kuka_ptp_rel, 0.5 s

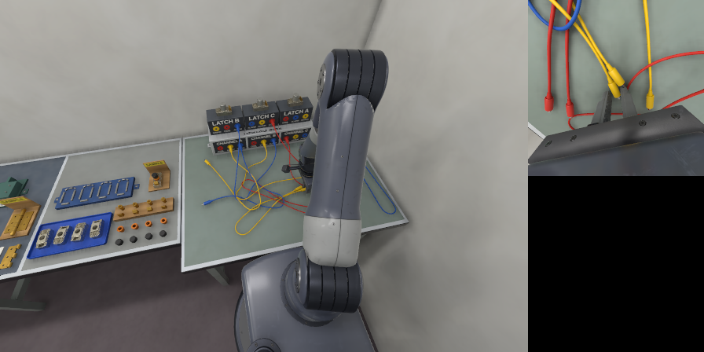R joints 16 49 104 -14 25 85, 424 -129 16, 0 -11 -99, 100 3 0, 19. Torso joints 538. Base. Camera 12 138 753, 56 -12 -82, -20 -98 0

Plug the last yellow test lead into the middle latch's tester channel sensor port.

PTP_REL {A1 0.24, A2 0.09, A3 -0.04, A4 1.02, A5 -0.14, A6 -1.15}
GRIP(0.3)
